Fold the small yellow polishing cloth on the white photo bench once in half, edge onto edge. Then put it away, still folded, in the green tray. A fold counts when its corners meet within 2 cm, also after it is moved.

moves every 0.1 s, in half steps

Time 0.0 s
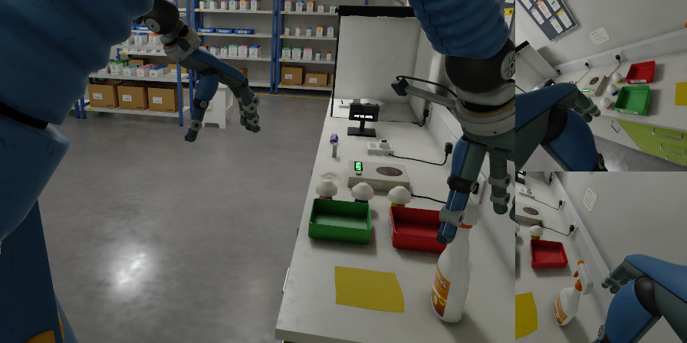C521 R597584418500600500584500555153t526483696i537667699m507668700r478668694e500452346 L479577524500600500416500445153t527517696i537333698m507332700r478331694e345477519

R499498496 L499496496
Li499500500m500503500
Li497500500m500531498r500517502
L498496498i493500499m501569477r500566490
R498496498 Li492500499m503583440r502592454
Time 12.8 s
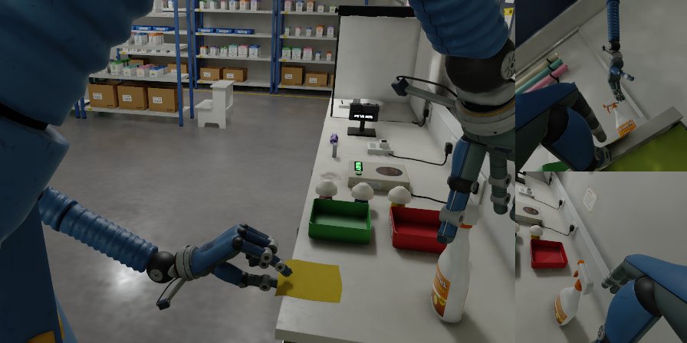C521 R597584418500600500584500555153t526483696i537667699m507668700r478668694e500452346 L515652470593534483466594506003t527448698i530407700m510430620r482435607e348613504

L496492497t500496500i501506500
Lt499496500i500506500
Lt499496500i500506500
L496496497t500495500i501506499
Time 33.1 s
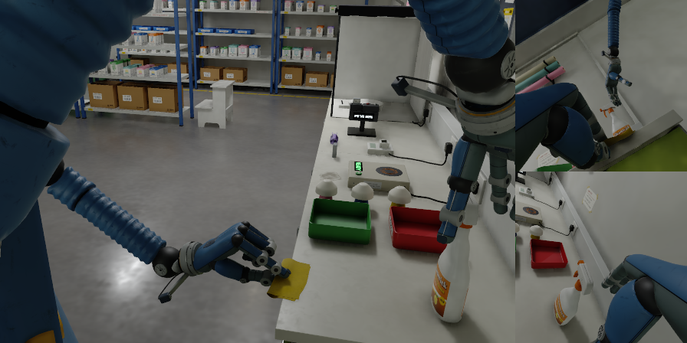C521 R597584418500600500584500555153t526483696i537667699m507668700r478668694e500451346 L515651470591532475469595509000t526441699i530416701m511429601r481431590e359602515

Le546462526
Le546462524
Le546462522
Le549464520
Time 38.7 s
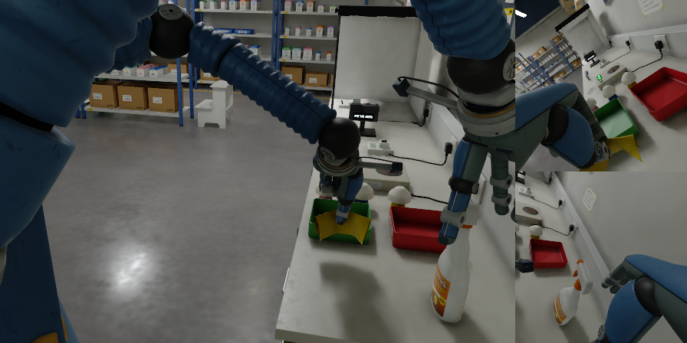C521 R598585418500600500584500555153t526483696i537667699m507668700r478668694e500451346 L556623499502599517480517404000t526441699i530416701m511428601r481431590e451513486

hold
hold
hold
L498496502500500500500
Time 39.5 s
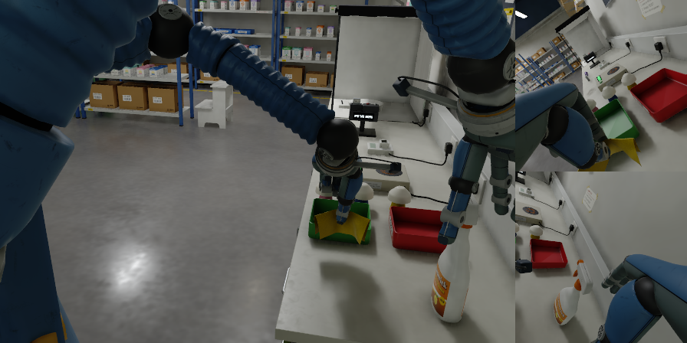C521 R598585418500600500584500555153t526483696i537667699m507668700r478668694e500451346 L556623500504598518479518404000t526441699i530416701m511428601r481431590e451513486

hold
hold
hold
hold
hold
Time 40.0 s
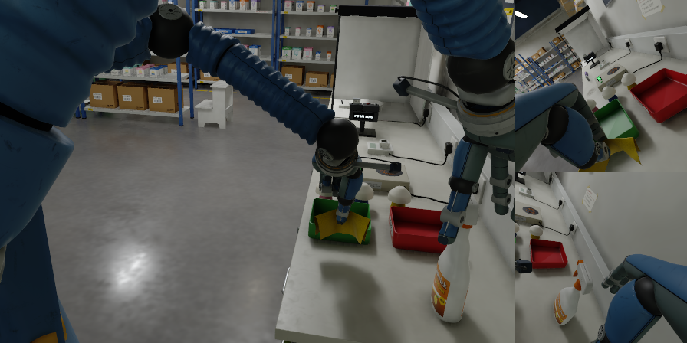C521 R598585418500600500584500555153t526483696i537667699m507668700r478668694e500451346 L556623500504598518479518404000t526441699i530416701m511428601r481431590e451513486

hold
hold
hold
hold
L502504519489500502500
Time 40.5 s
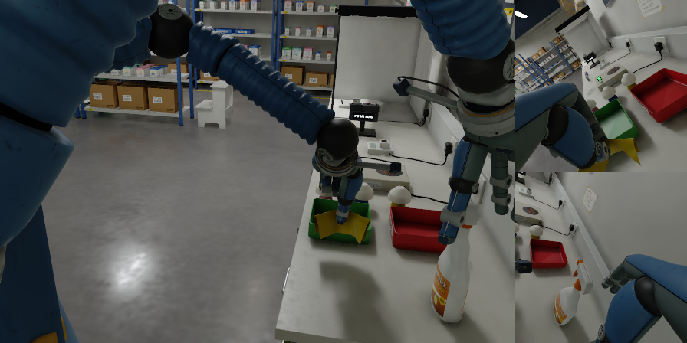C521 R598585418500600500584500555153t526483696i537667699m507668700r478668694e500451346 L556623500504598517479518404000t526441699i530416701m511428601r481431590e451513486

L506512540481500504500
L509516563472500506500
L510518571468500506500
L510520571469500504500
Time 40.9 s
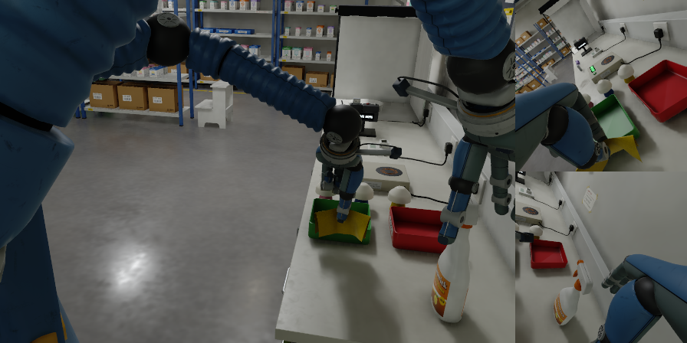C521 R598585418500600500584500555153t526483696i537667699m507668700r478668694e500451346 L558626507499600503479503402000t526441699i530416701m511428601r481431590e448518491

L510524568471500502500
L508532561475500501500
L507536555482500500500
L504540548486500499500
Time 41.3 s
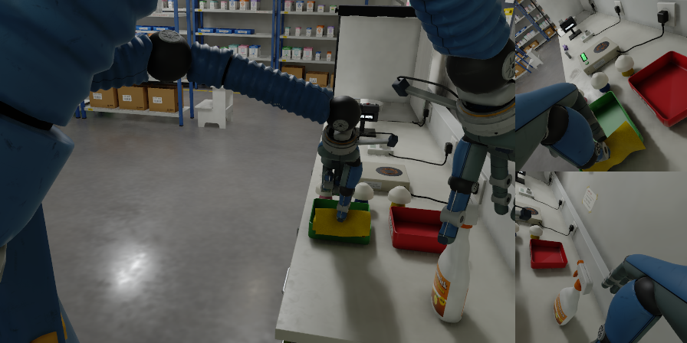C521 R598584418500600500584500555153t526483696i537667699m507668700r478668694e500451346 L560633518495599485480484403000t526441699i530416701m511428601r481431590e448527494

L506540540490500498500
L504538538
L503534535
L502530537
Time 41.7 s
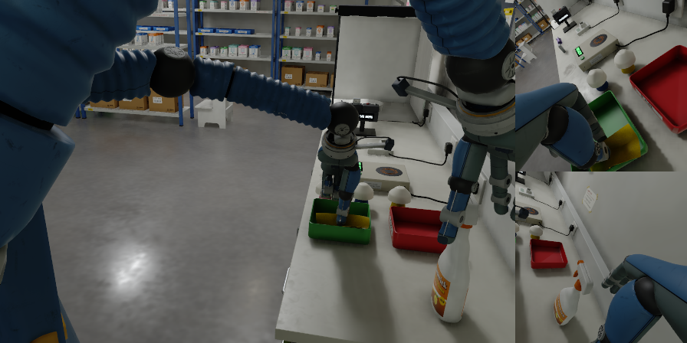C521 R598584418500600500584500555153t526483696i537667699m507668700r478668694e500451346 L562640525495598481479480404000t526441699i530416701m511428601r481431590e449535492

L504524540507500497500
L504518540
L502512537509500498500
L501506533509500496500
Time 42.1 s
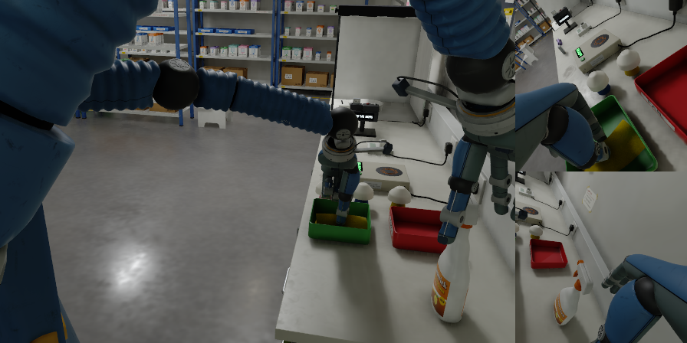C521 R598585418500600500584500555153t526483696i537667699m507668700r478668694e500451346 L563643533495598483479483404000t526441699i530416701m511428601r481431590e452541488

L499500526509500496500
L497496516
hold
hold
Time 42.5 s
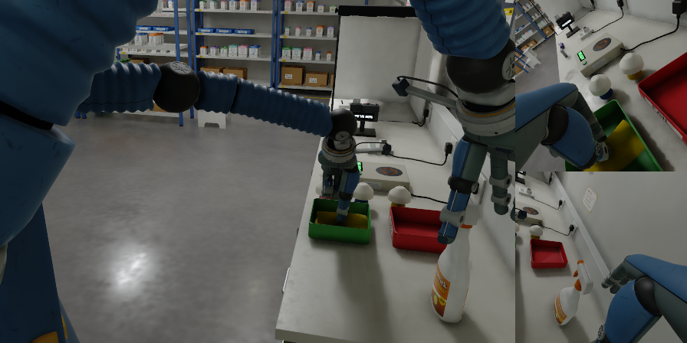C521 R598584418500600500584500555153t526483696i537667699m507668700r478668694e500451346 L564644536497599486479486403000t526441699i530416701m511428601r481431590e453543487

hold
hold
hold
L492496500502500500500t501488496i502512496m500501501r500500501
L493496503504500499500t501497498i500499499m500502508r500502507
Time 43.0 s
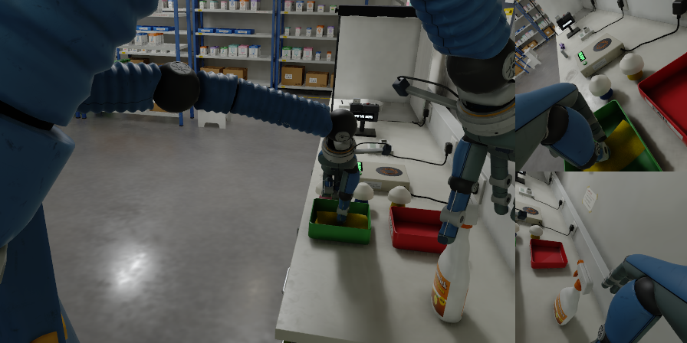C521 R598584418500600500584500555153t526483696i537667699m507668700r478668694e500451346 L564644536497599487479486403000t526441699i530416701m511428601r481431590e453543487

L493498505509500498500t501508499i498484501m500499512r500504511
L494498507511500498500t500512500i497481501m500501514r500502509
L494496509511500498500i498485500m500500509r500501509
L496492507511500498500i500495499m500501506r500501506
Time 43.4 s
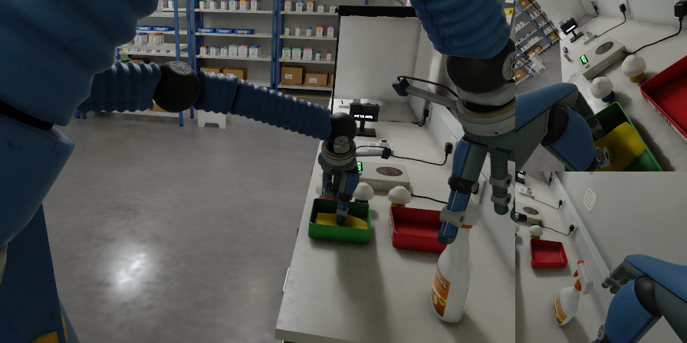C521 R598584418500600500584500555153t526483696i537667699m507668700r478668694e500451346 L565644538498600492479491403011t526451698i528398701m511430617r482435602e453542487

L496486507511500496500r500501504
L497480505511500496500
L495466503511500498500
L494452499509500498500
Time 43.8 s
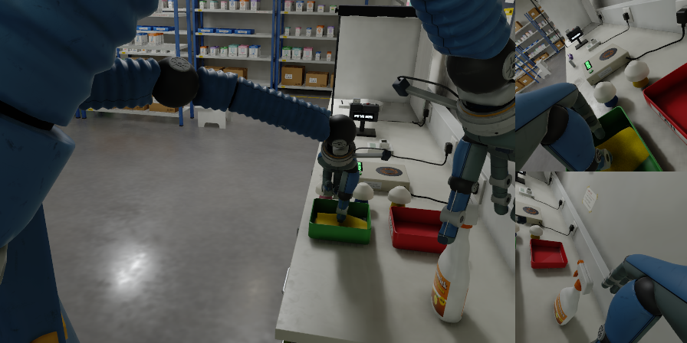C521 R598585418500600500584500555153t526483696i537667699m507668700r478668694e500451346 L565642540500600498479498402013t526452698i529398700m511430620r482436606e452539489

L493438492
L493434486504500499500
L493440484504500501500
L495452485504500501500
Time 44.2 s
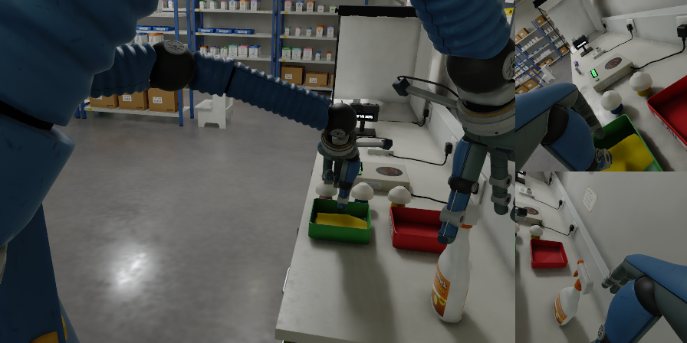C521 R598584418500600500584500555153t526483696i537667699m507668700r478668694e500451346 L565632539501600503479503402013t526452698i529398700m511430620r482436606e449531492

L496472489
L495486495
hold
hold
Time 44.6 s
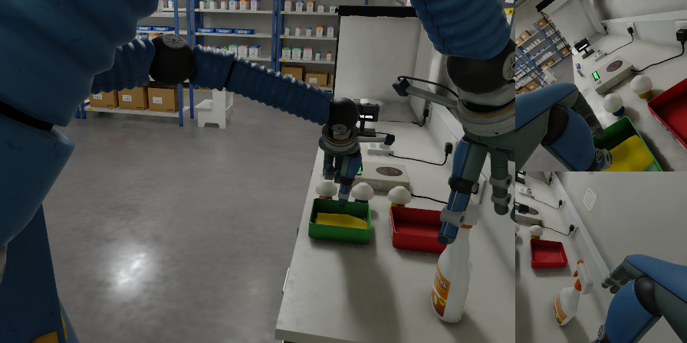C521 R598585418500600500584500555153t526483696i537667699m507668700r478668694e500451346 L565629538500600504479504402013t526452698i529398700m511430620r482436606e449528492

hold
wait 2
L494494499
hold
hold
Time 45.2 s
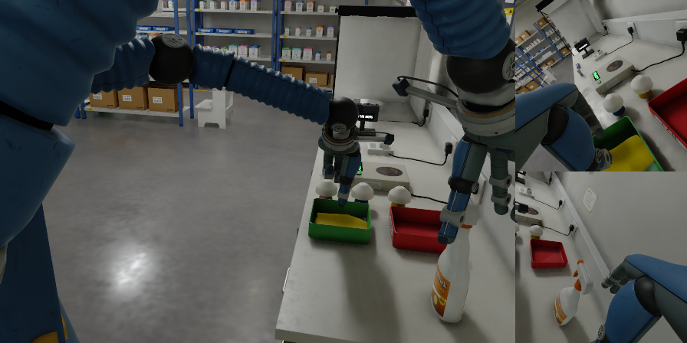C521 R598584418500600500584500555153t526483696i537667699m507668700r478668694e500451346 L564629538500600503479503402013t526452698i529398700m511430620r482436606e449528492

hold
L486498497502500498500t500495500i500505500
L477502493504500499500t500494500i500506500
L465508493507500497500t500494500i500506500
L459512491507500497500t500495500i501506500
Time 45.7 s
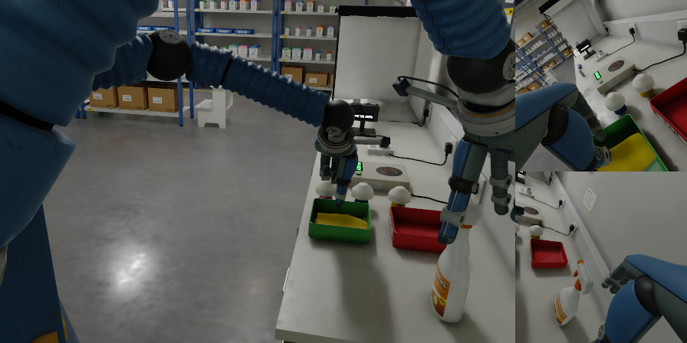C521 R598585418500600500584500555153t526483696i537667699m507668700r478668694e500451346 L562629537502600506479506402004t526447698i529403700m511430620r482436606e447526495

L457520491508500500500t500495500i501506500
L458526493508500500500t500495500i501506500
L464530495506500501500t500495500i501506500
L470534498506500501500t500495500i501506500
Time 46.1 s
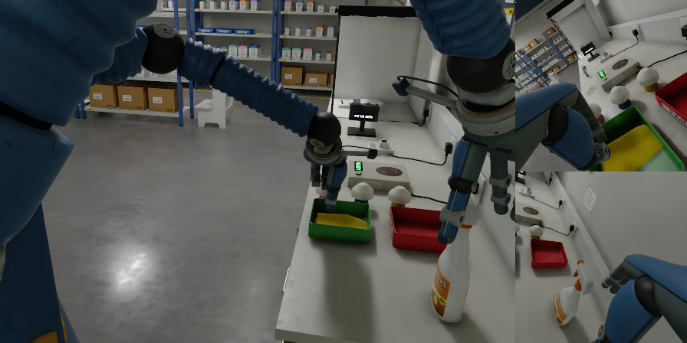C521 R598584418500600500584500555153t526483696i537667699m507668700r478668694e500451346 L556633537503599511479511403000t527441698i530410701m511430620r482436606e443523499

L477538503504500501500t500495500i500505500
L484540509504500501500t500497500i500502500
L492534517t500496498i501506498m500500499r500500499
L498524520t500494498m500500497r500499497
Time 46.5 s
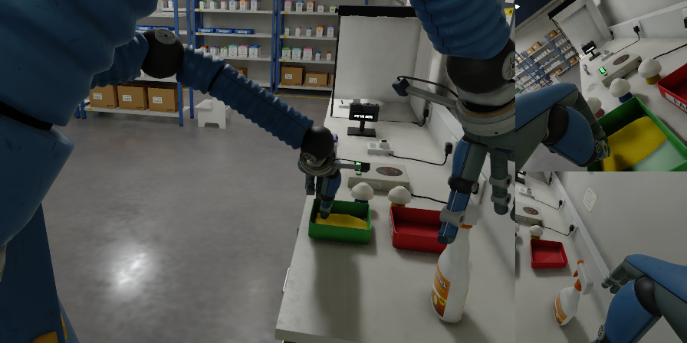C521 R598584418500600500584500555153t526483696i537667699m507668700r478668694e500451346 L552640538503599514479514403000t527438699i530415701m511430620r482436606e443527499

L499518522t500496499i500499500m500500496
L501516523i500498500m500500498r500500499
L502514521t500491498i500504499m500500499r500500499
L501512516t501487496i501509497m500500495r500499496
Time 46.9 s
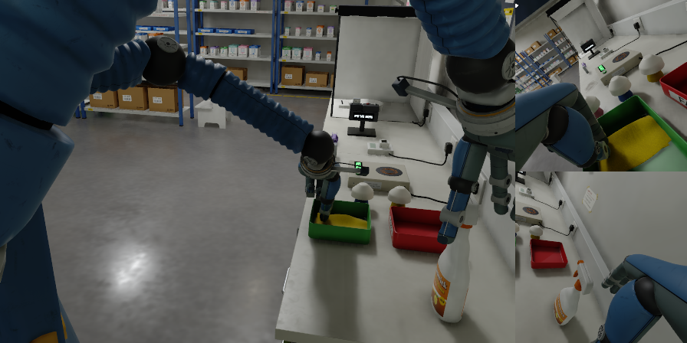C521 R598584418500600500584500555153t526483696i537667699m507668700r478668694e500451346 L553645543502599514479514403000t526439699i531418700m511430616r482435604e444531499

L500510512t501485496i502511497r500500495
L498506508i502512496m500500495r500500495
L497502504m500500495r500499496
L496494499t502486496i502512496m500500495r500499496
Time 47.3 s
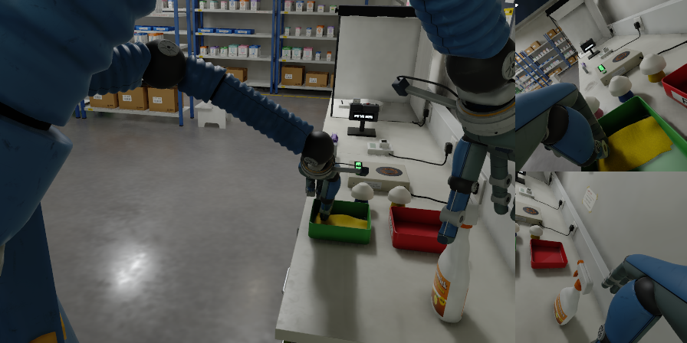C521 R597584418500600500584500555153t526483696i537667699m507668700r478668694e500451346 L553646544503599514479514403000t526437699i531418700m511430610r482434598e444532499

L498478498m500500495r500499496
L501456496m500500495r500499496e501496496
L513430488m500499496r500499496e506490491
L522418482m500498497r500498497e516488481
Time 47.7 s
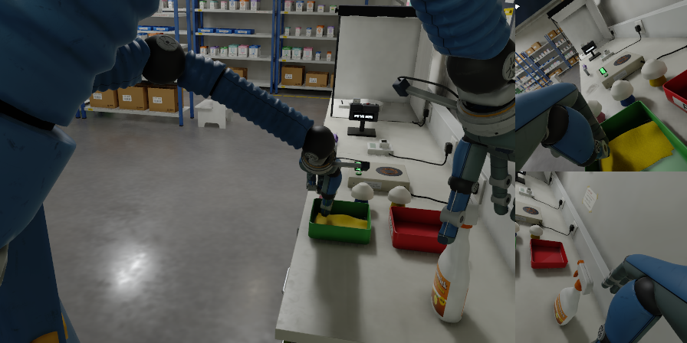C521 R598585418500600500584500555153t526483696i537667699m507668700r478668694e500451346 L554640544503599514479514403000t526438699i531418700m511429603r481433592e443529500

L529426477
L529444477t500497499i499497500m500500502r500500501
L519468486t500498499i499496501m500502508r500503507
Lm500502512r500503510
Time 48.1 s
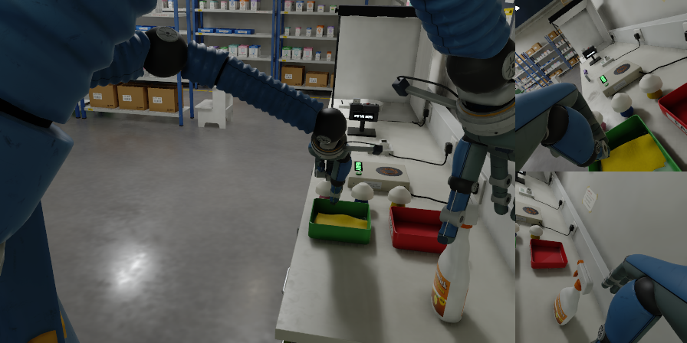C521 R598584418500600500584500555153t526483696i537667699m507668700r478668694e500451346 L559630541503599514479514403000t526438699i531418700m511428603r482432591e445525496

Lm500501511r500502510
Lt500496499i500499500m500500507r500501507
hold
Lt500497499
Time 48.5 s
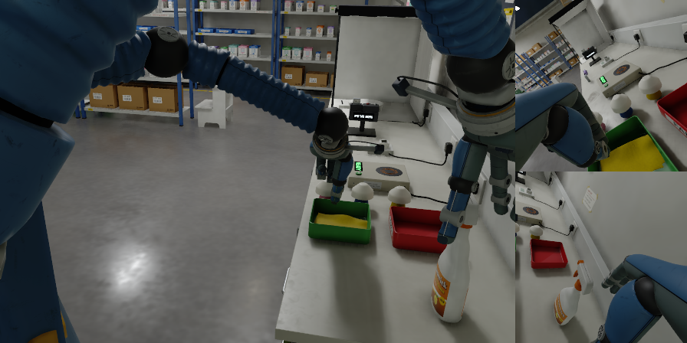C521 R598584418500600500584500555153t526483696i537667699m507668700r478668694e500451346 L560630541503599514479514403000t526439699i531417700m511430616r482435604e446525496

Lt500498499i500497500m500500502r500500501
Lr500500502
Lt500497499
hold
hold
Lr500500499
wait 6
Li500496501
hold
hold
Li500496500
hold
Lt500497499
hold
hold
Lm500500499
hold
Lr500500499
hold
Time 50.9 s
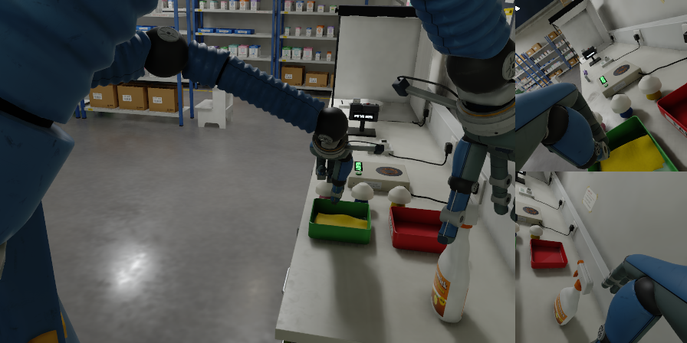C521 R598584418500600500584500555153t526483696i537667699m507668700r478668694e500451346 L560630541503599514479514403000t526440698i532418700m511430617r482435605e446525496

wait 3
Lt500498499i500495501
hold
Lt500497498
Li499496500m500500499r500500499
Lt500496498m500500497r500500498
L496492497t500496499i500496500m500500497r500500497
L495474493t500505500i499488501m500500499r500500499
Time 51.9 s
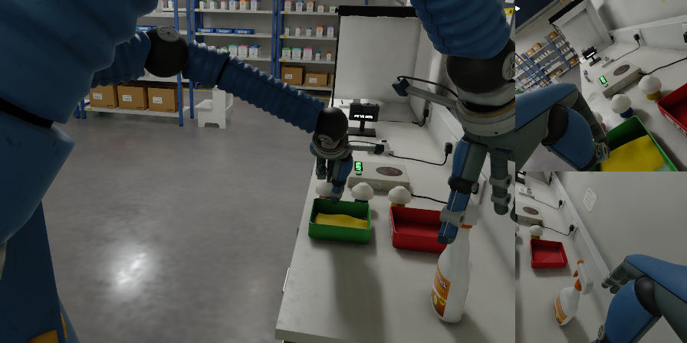C521 R598584418500600500584500555153t526483696i537667699m507668700r478668694e500451346 L560630541503599514479514403000t526440697i532419700m511430615r482435602e446525496

L493452486t500518501i497475503m499500503r500500503
L487428473t500526500i496470500m499500505r500500505
L480414457i497478499
L475412442t500509500m500500502
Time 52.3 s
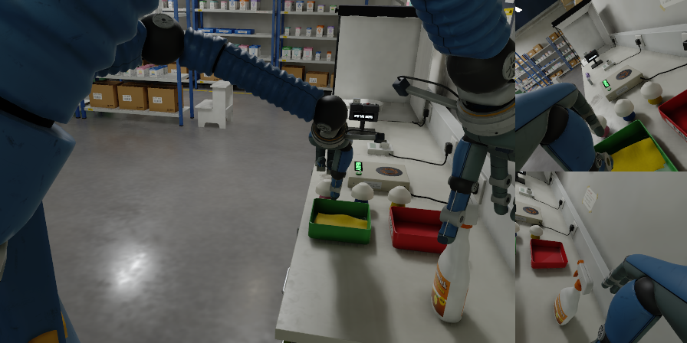C521 R598584418500600500584500555153t526483696i537667699m507668700r478668694e500451346 L558620537504599514479515403028t526463697i529388701m510430619r482435606e443517498

L471416433i499496499
L468424426t501499500
L467432424
L468442428i499500500
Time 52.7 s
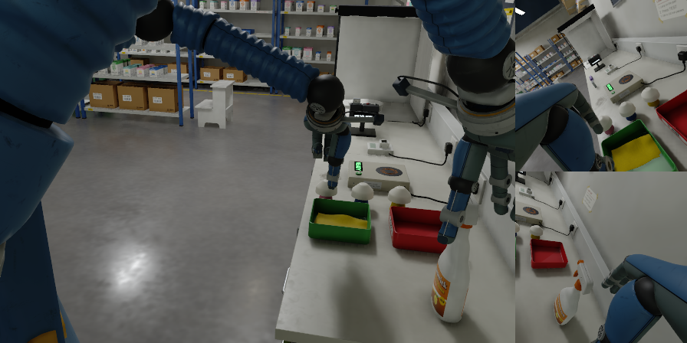C521 R598584418500600500584500555153t526483696i537667699m507668700r478668694e500451346 L554608527505599515479516403032t526465698i528384700m510430620r482435606e439505498

L472454439
L479466453
L485478466t500499500
L490486480
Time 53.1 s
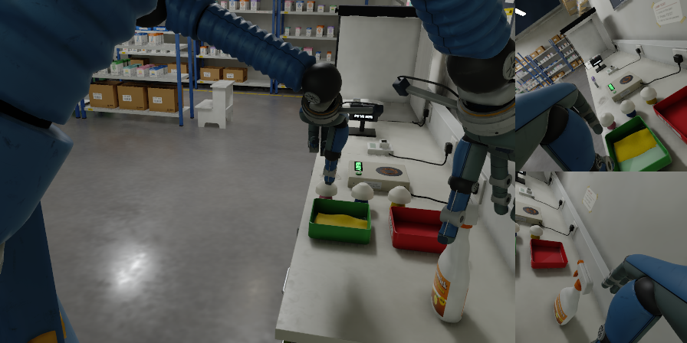C521 R598584418500600500584500555153t526483696i537667699m507668700r478668694e500451346 L549600516504599515479515403031t526464697i527384700m510430620r482435606e437498497

hold
hold
hold
hold
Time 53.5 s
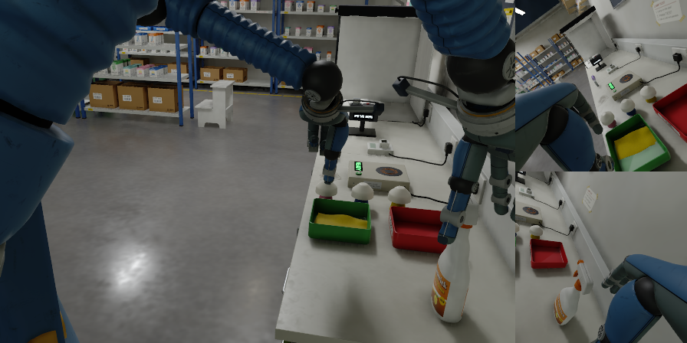C521 R598585418500600500584500555153t526483696i537667699m507668700r478668694e500451346 L549599515503599514479514403031t526464697i527384700m510430620r482435606e437498497

hold
hold
hold
hold
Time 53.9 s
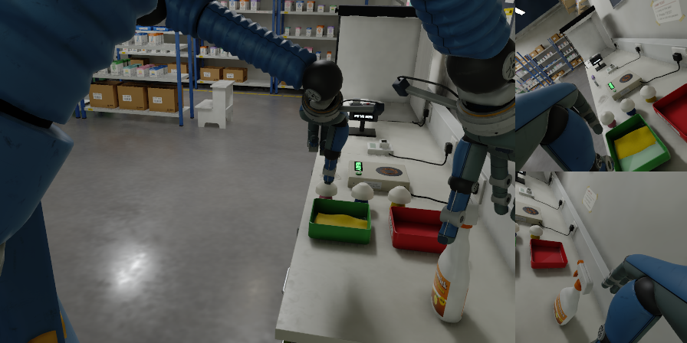C521 R598584418500600500584500555153t526483696i537667699m507668700r478668694e500451346 L549599515503599514479514403031t526464697i527384700m510430620r482435606e437498497

hold
hold
hold
hold
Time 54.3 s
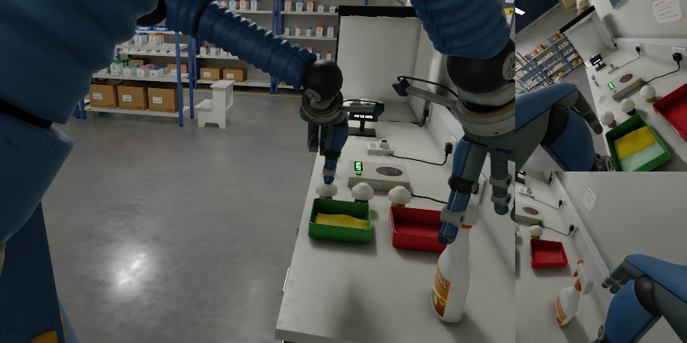C521 R598584418500600500584500555153t526483696i537667699m507668700r478668694e500451346 L549599515503599514479514403031t526464697i527384700m510430620r482435606e437498497

done
